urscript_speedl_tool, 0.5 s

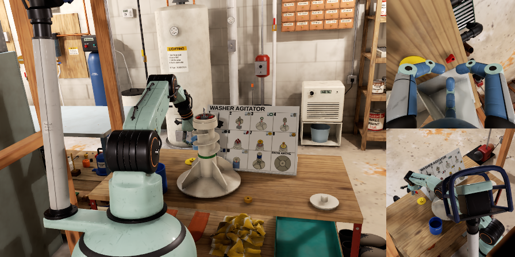R -23 619 1529, 25 96 14, 90 -28 33, 24, tips 0 -20 133, 17 10 132, -17 9 132. Base. Camera 1409, -2 33 94, 100 7 0

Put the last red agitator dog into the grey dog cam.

speedl(in_tool([0.002, 0.006, 0.046, -0.02, 0.03, -0.08]), a=5)
rq_move(212)
set_thumb([0.000, 0.000, 0.000])
set_index([0.000, 0.000, 0.000])
set_middle([0.000, 0.000, 0.000])
set_base([0.000, 0.000, 0.000])
